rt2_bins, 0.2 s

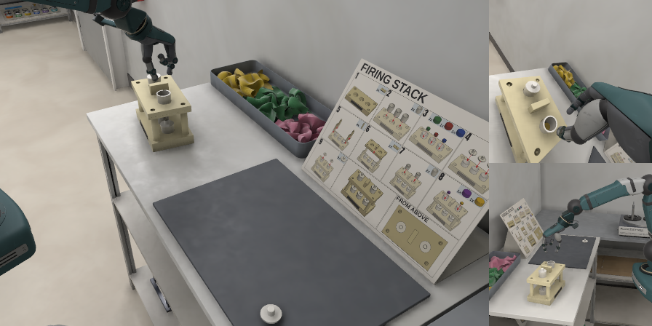R 582 -3 201, 0 0 -100, 100 -4 0, 17, tips 15 24 124, 15 70 126, 6 43 72. Base. Camera -92 -845 688, 62 52 -59, 65 -76 0

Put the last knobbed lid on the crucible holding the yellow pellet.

0 112 95 121 128 128 110 209 128 128 128 128 128 128 128 128 128 128 128 128
